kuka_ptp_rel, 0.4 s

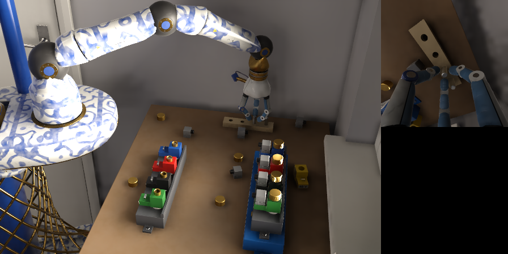R joints -6 67 1 52 -1 61 -4, 683 66 869, 0 0 -100, 98 19 0, 22, tips 0 -19 146, 16 10 147, -17 10 147. Torso joints 586. Base. Camera 301 -1218 1758, 10 81 -58, 99 -13 0

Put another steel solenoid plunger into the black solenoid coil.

GRIP(0.0)
SET_thumb({thumb_x 0.0, thumb_y 6.1, thumb_z 0.0})
SET_index({index_x -5.6, index_y -3.1, index_z 0.2})
SET_middle({middle_x 5.5, middle_y -3.4, middle_z 0.1})
